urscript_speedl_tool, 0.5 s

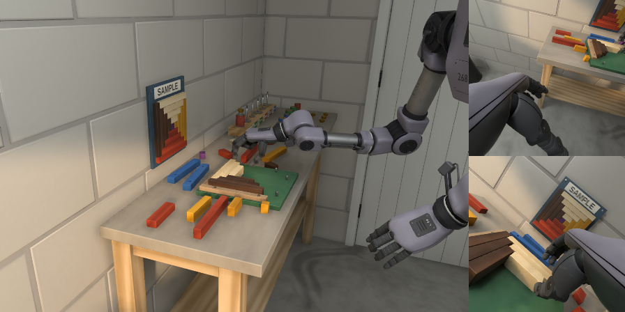R 42 470 1200, -42 90 10, -89 -43 14, 44, tips 15 17 124, 23 76 125, 5 77 125, -11 40 66, -27 38 59. L 366 457 724, 15 75 64, 95 -29 11, 96, tips 15 12 123, 26 -105 124, 5 -106 125, -16 -106 122, -40 -102 103. Base. Camera 1387, 1 36 93, 100 -2 0

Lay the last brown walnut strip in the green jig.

speedl(in_tool([-0.112, -0.086, -0.036, 0.62, 0.23, -0.81]), a=5) # right
rq_move(138) # right
set_thumb([0.000, 0.000, 0.000]) # right
set_index([0.000, 0.000, 0.000]) # right
set_middle([0.000, 0.000, 0.000]) # right
set_ring([0.000, 0.000, 0.000]) # right
set_little([0.000, 0.000, 0.000]) # right
speedl(in_tool([0.000, 0.000, 0.000, 0.00, 0.00, 0.00]), a=5) # left
rq_move(0) # left
set_thumb([0.000, 0.000, 0.000]) # left
set_index([0.000, 0.000, 0.000]) # left
set_middle([0.000, 0.000, 0.000]) # left
set_ring([0.000, 0.000, 0.000]) # left
set_little([0.000, 0.000, 0.000]) # left
set_base([0.000, 0.000, 0.000])
